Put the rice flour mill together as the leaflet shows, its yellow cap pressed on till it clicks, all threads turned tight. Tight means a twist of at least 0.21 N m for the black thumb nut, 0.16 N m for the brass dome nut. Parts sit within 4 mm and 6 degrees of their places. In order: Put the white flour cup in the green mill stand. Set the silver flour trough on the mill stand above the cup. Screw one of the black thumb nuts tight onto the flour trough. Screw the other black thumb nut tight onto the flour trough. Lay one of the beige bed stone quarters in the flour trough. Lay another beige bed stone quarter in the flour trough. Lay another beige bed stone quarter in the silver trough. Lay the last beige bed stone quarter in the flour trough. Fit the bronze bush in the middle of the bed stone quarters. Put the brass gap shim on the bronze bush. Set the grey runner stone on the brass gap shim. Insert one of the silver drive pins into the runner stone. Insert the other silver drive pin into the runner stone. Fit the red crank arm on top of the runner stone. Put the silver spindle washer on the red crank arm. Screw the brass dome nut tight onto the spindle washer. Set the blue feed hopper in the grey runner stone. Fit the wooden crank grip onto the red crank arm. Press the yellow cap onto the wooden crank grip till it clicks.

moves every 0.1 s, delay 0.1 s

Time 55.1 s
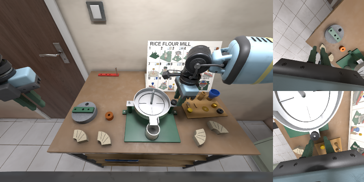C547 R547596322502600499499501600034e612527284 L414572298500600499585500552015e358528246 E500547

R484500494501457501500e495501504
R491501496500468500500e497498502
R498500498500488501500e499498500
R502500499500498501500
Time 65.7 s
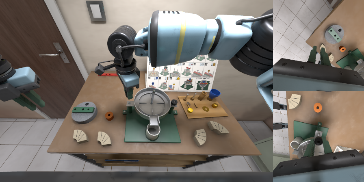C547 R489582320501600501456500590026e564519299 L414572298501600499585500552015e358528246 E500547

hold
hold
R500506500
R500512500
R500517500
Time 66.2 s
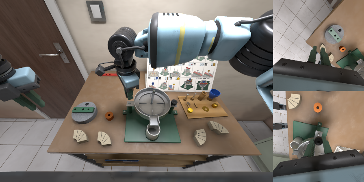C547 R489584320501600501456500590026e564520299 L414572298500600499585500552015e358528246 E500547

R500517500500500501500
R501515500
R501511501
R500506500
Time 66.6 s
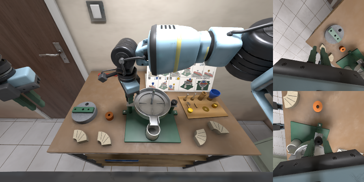C547 R490591320500600501456500590026e564524300 L414572298500600499585500552015e358528246 E500547

hold
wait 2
R500501500
R500503500
R500505500
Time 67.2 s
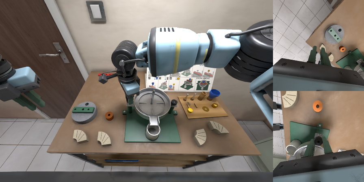C547 R490592320500600501456499590026e564524300 L414572298500600499585500552015e358528246 E500547

R500505500
R500505500
R500505500
R500504500
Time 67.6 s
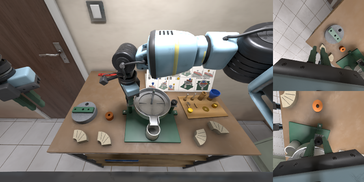C547 R490594320500600501456499590026e564526301 L414572298500600499585500552015e358528246 E500547

hold
hold
R501502500500525500500
R501502500500550500500
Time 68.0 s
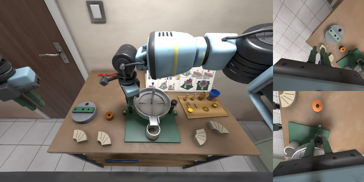C547 R489594320500600501460499592026e564526301 L414572298500600499585500552015e358528246 E500547

R501502500500559499500e496491498
R501502499500556499510
R501502499500536500507
R501502499500513500500
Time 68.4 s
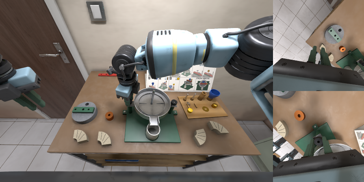C547 R490595320501600501538499592033e563523300 L414572298500600499585500552015e358528246 E500547

hold
hold
hold
R504501504500477500500e505512503
R507503507500456500500e510528506
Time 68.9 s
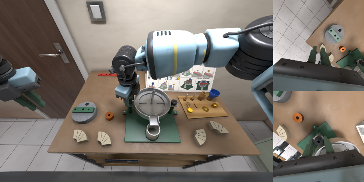C547 R490595320501600501543499590033e563523300 L414572298500600499585500552015e358528246 E500547

R501503506500464500500e504525505
R492501505500486500500e492510502
R486501505e486504501
R483501506501500500500
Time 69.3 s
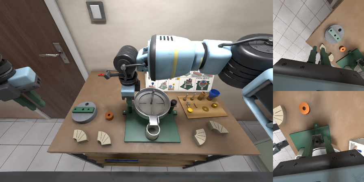C547 R489596321500600500499500600035e564531302 L414572298500600499585500552015e358528246 E500547

R488501499
R496501490
R505500489
R511499496
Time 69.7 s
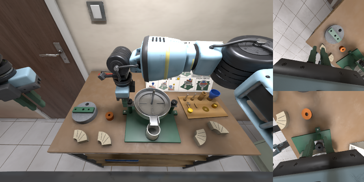C547 R485596319501600500499500600033e561531302 L414572298500600499585500552015e359528246 E500547

R516499499
R517499499
R512500503
R505500508
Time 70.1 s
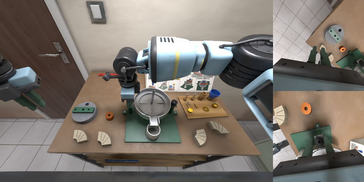C547 R491596319500600501499499600034e566531301 L414572298501600499585500552015e358528246 E500547

R495500508
R487500505
R484500506
R484500506
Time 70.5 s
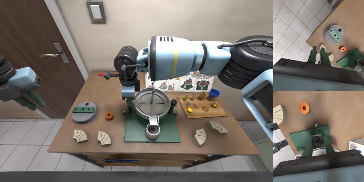C547 R490596321501600500498500600035e564532302 L414572298500600499585500552015e358528246 E500547

R489500499
R496500490
R504500489
R511499496
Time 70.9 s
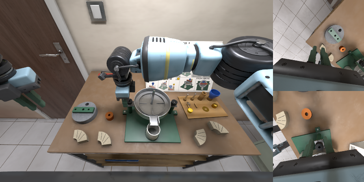C547 R485596319501600500499500600033e561532302 L414572298500600499585500552015e358528246 E500547

R516499499
R517499499
R512499503
R505499508
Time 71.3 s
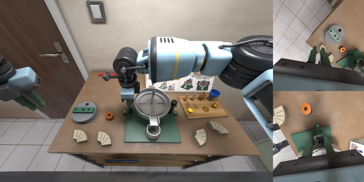C547 R491596319500600501499499600034e566531302 L414572298501600499585500552015e358528246 E500547

R495500509
R487501505
R484501506
R484500506
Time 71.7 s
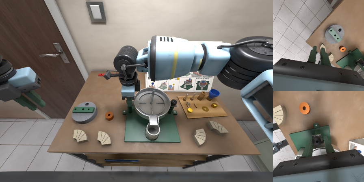C547 R489596321501600500499500600035e564532302 L414572298500600499585500552015e358528246 E500547

R489500499
R496500490
R504500489
R511500496
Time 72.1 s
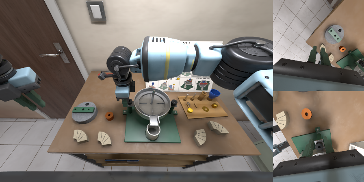C547 R485596319501600500499500600033e561532302 L414572298500600499585500552015e358528246 E500547

R516499499
R518499498e515496499
R513499498e509495499
hold
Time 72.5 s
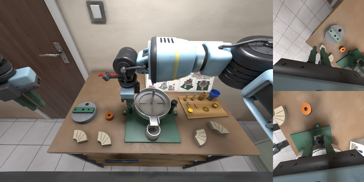C547 R491596319500600501499499600034e566531301 L414572298501600499585500552015e358528246 E500547

hold
hold
R500500504
R499500509
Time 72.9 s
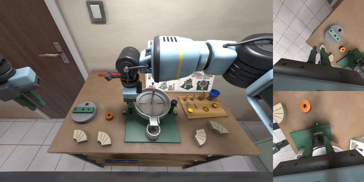C547 R492596319500600501499499600034e568530301 L414572298501600499585500552015e358528246 E500547

R493500508
R486501505
R484501506
R485501505
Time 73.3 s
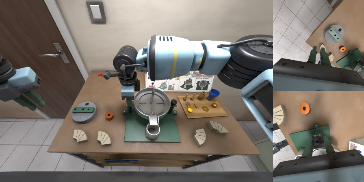C547 R489596321501600500499500600035e564531302 L414572298500600499585500552015e358528246 E500547

R491500497
R498500489
R506500490
R512500497
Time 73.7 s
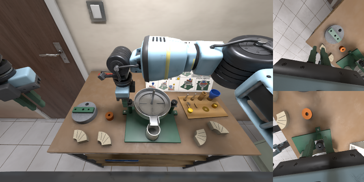C547 R485596319501600501499499600033e561531302 L414572298500600499585500552015e358528246 E500547

R516500499
R517500499
R511500504
R503500509
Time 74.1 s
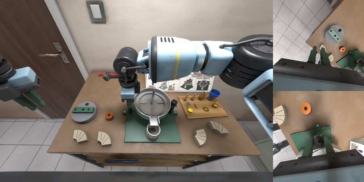C547 R491596319500600501499499600034e567531301 L414572298501600499585500552015e358528246 E500547

R493500508
R487500505
R484500506
R485500505
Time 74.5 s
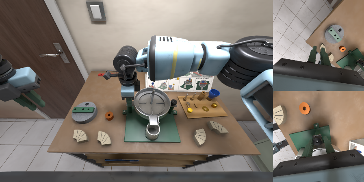C547 R489596321501600500499500600035e564532302 L414572298500600499585500552015e358528246 E500547

R490500497
R497500489
R506500490
R513499498
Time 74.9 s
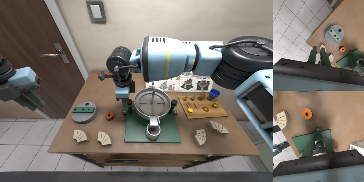C547 R485596319501600501499499600033e561532302 L414572298500600499585500552015e358528246 E500547

R517499499
R517499499
R510499504
R503500509
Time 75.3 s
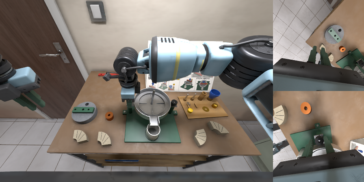C547 R491596319500600501499499600034e567531302 L414572298501600499585500552015e358528246 E500547

R493500508
R487500505
R484500506
R484500505
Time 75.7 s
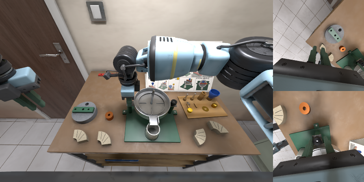C547 R489596321501600500499500600035e564532302 L414572298500600499585500552015e358528246 E500547

R490500497e493495499
R497500489
R506500490
R513500497
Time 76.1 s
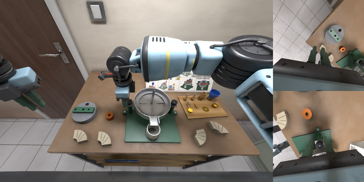C547 R485596319500600501499499600033e561531302 L414572298501600499585500552015e359528246 E500547

R517500500
R517500498
R511500498
hold
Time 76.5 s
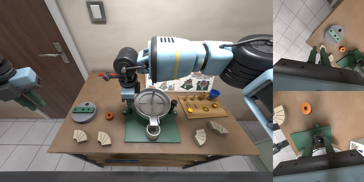C547 R491596319500600501499499600034e567531302 L414572298501600499585500552015e358528246 E500547

hold
hold
R500500504
R499500509
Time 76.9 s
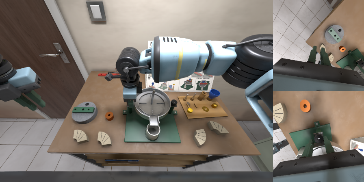C547 R492596319500600501499499600034e568531301 L414572298501600499585500552015e358528246 E500547

R493500508
R487500505
R484500506
R484500505
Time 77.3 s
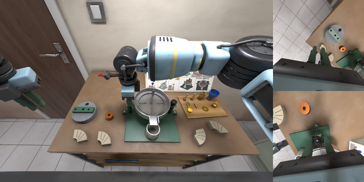C547 R489596321501600500499500600035e564532302 L414572298500600499585500552015e358528246 E500547

R490500497
R497500489
R506500490
R513499498
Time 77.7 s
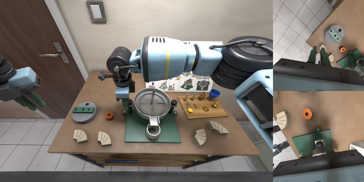C547 R485596319501600500499500600033e561532302 L414572298500600499585500552015e358528246 E500547

R517499500
R516499499
R511499504
R503500509
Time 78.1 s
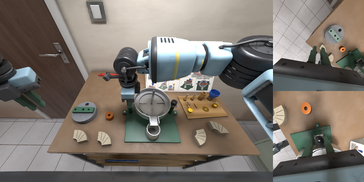C547 R491596319500600501499499600034e567531302 L414572298501600499585500552015e358528246 E500547

R493500508
R486500505
R484500506
R485500505
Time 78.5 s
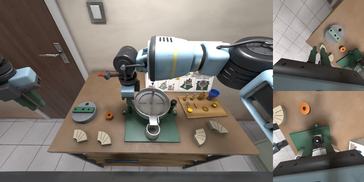C547 R489596321501600500499500600035e564532302 L414572298500600499585500552015e358528246 E500547

R490500497
R497500489
R506500490
R512499498
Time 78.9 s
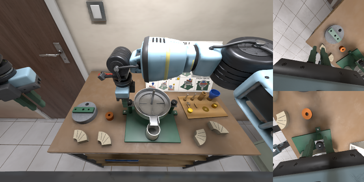C547 R485596319501600501499499600033e561532302 L414572298500600499585500552015e358528246 E500547

R517499499e514495499
R517499499
R511500504
R504500509
